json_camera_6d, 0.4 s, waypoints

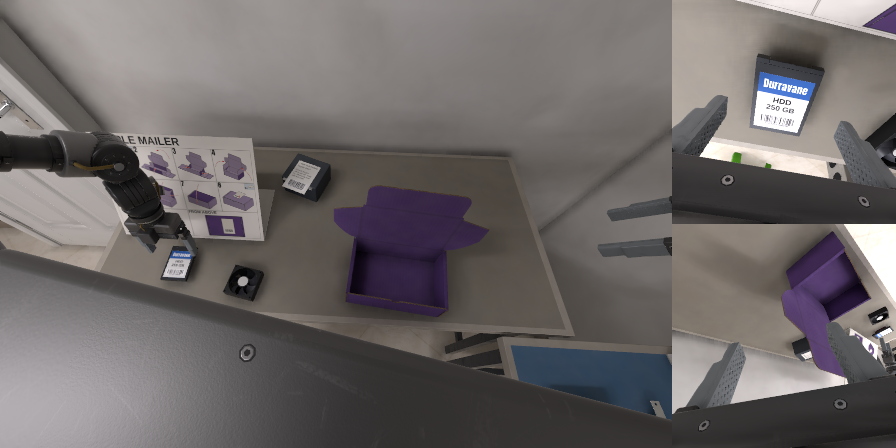R 461 12 463, -46 18 87, -62 64 -46, 80. L -434 67 741, -2 68 74, 100 7 -3, 104. Base. Camera 1551, 0 -50 -86
{"right": {"position": [0.461, 0.012, 0.463], "rotation": [0.641, 0.746, 0.178, -0.617, 0.639, -0.459], "gripper": 0.080}, "left": {"position": [-0.434, 0.067, 0.741], "rotation": [0.073, -0.734, 0.675, 0.997, 0.066, -0.035], "gripper": 0.104}, "base": [0.000, 0.000, 0.000]}

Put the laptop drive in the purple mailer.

{"right": {"position": [0.461, 0.012, 0.463], "rotation": [0.642, 0.746, 0.178, -0.616, 0.640, -0.459], "gripper": 0.080}, "left": {"position": [-0.435, 0.088, 0.782], "rotation": [0.054, -0.739, 0.672, 0.998, 0.053, -0.022], "gripper": 0.104}, "base": [0.000, 0.000, 0.000]}
